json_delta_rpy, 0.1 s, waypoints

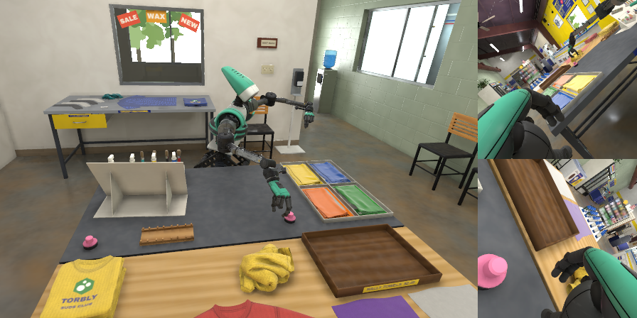R 458 -825 86, -6 -30 -95, 78 -60 14, 47, tips 15 16 124, 24 78 125, 6 78 125, -10 40 66, -22 39 59. L 564 301 159, 1 -50 -86, -3 86 -50, 36, tips 14 -22 124, 23 -72 125, 7 -73 125, -10 -40 67, -21 -39 60. Base. Camera 477 -1886 806, -18 89 -41, 98 22 4

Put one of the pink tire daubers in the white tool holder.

{"right": {"position": {"x": 9.6, "y": 12.0, "z": -0.9}, "rotation": {"roll": -0.1, "pitch": 0.0, "yaw": 0.1}, "thumb": {"thumb_x": 0.1, "thumb_y": 0.2, "thumb_z": 0.0}, "index": {"index_x": 0.0, "index_y": -0.2, "index_z": 0.0}, "middle": {"middle_x": 0.0, "middle_y": -0.4, "middle_z": 0.0}, "ring": {"ring_x": -0.1, "ring_y": 0.3, "ring_z": -0.1}, "little": {"little_x": 0.2, "little_y": -0.1, "little_z": 0.0}}, "left": {"position": {"x": 0.3, "y": -0.6, "z": -0.3}, "rotation": {"roll": -0.4, "pitch": 0.4, "yaw": 0.5}, "thumb": {"thumb_x": 0.2, "thumb_y": -0.5, "thumb_z": 0.0}, "index": {"index_x": -0.1, "index_y": 1.8, "index_z": -0.1}, "middle": {"middle_x": -0.1, "middle_y": 1.8, "middle_z": -0.1}, "ring": {"ring_x": 0.0, "ring_y": 0.0, "ring_z": -0.1}, "little": {"little_x": 0.2, "little_y": 0.0, "little_z": 0.1}}, "base": {"forward": 0.4, "left": -0.2, "turn_left": 0.0}}
